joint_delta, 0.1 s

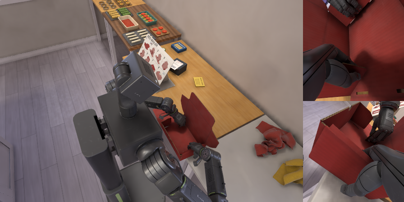R joints 34 53 -66 112 77 -47 -41, 372 -111 848, 1 5 -100, 9 99 5, 47, tips 13 13 105, 18 73 105, 4 73 105, -11 76 103, -23 73 92. L joints 9 35 -39 117 -146 59 154, 415 95 845, 25 10 -96, -39 92 0, 0, tips 13 -35 103, 17 -45 106, 4 -43 104, -10 -41 101, -23 -40 91. Torso joints 791. Base. Camera -66 -405 1884, 30 57 -77, 89 -46 1

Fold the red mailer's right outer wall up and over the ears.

R500499500489512501481504t500494499i500498500m500498500r500495500l500502499 L499498497487502495496500t506465477i498525486m500509496r500502499l500500500 T499 B500500500
